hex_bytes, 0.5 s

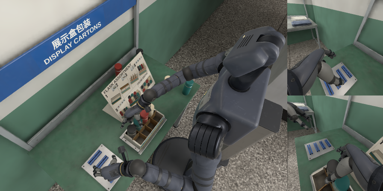R -29 1021 430, 2 87 -49, -100 -1 -6, 71, tips 15 -12 123, 16 104 124, 6 44 75, -10 40 66, -22 39 59. L -154 972 212, -37 77 53, 82 0 58, 86, tips 15 3 124, 24 -97 126, 7 -97 125, -10 -40 66, -22 -39 60. Base. Camera 2024, 3 85 53, 100 -4 0

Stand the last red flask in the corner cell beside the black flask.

6B88795F77D87BC8807CF8008AE81180274180D8008027F38008008008008008008008008008008008001C1800800800800800800800800800800800800800800800800800800
